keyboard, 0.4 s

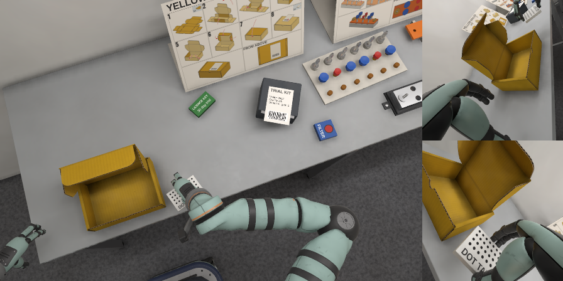R -72 970 128, 1 100 0, -60 1 80, 52, tips 13 8 104, 18 73 106, 4 73 105. L -448 932 -13, 1 100 5, -34 5 -94, 73, tips 12 3 105, 18 -82 105, 3 -83 105. Base. Camera 1932, 0 96 28, 100 0 0

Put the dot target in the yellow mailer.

R> a100 r1 s21 e4 x14 thumb 0 -9 3 index 0 5 0 middle 0 4 1 L> a1
